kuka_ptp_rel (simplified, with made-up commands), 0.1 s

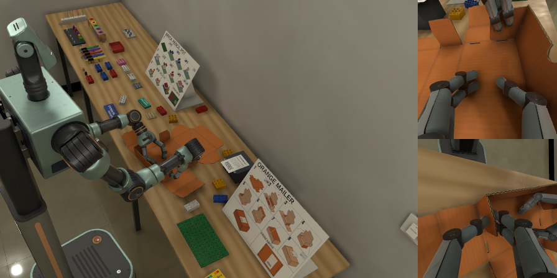R joints 22 -3 75 24 -111 -79, 469 -116 813, -27 42 -87, 12 91 40, 0, tips 0 -4 143, 12 9 147, -12 11 148. L joints 11 -7 75 42 -79 -9, 501 10 782, 12 -74 -66, -98 -1 -17, 31, tips 0 24 144, 12 -25 147, -12 -22 146. Torso joints 745. Base. Camera -194 -1079 2158, 49 53 -69, 77 -63 6

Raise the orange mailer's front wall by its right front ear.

R: PTP_REL {A1 0.27, A2 0.03, A3 -0.95, A4 -0.07, A5 0.62, A6 -0.30}
L: GRIP(49.3)
L: SET_thumb({thumb_x 0.0, thumb_y 1.5, thumb_z 0.8})
L: SET_middle({middle_x 0.0, middle_y -1.3, middle_z 0.0})
